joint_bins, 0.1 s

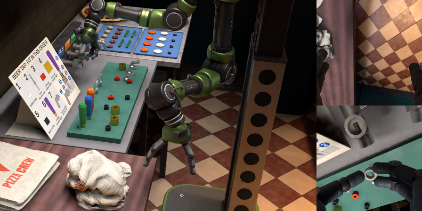R joints 2 23 74 40 -83 109, 632 -161 118, 1 3 -100, -34 -94 -3, 11, tips 0 -15 129, 12 13 130, -12 13 130. L joints 60 -13 115 -36 -110 -66, 183 516 102, 10 17 -98, -100 -1 -10, 126, tips 0 75 145, 12 -74 147, -12 -74 147. Torso joints 749. Base. Camera 107 1697 994, 9 -86 -50, -99 -14 6

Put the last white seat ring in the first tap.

128 138 114 129 131 125 21 128 128 128 128 128 128 128 128 128 128 128 128 128 128 128 255 128 128 128 128 128 128 128 128 128 128 128 128 128
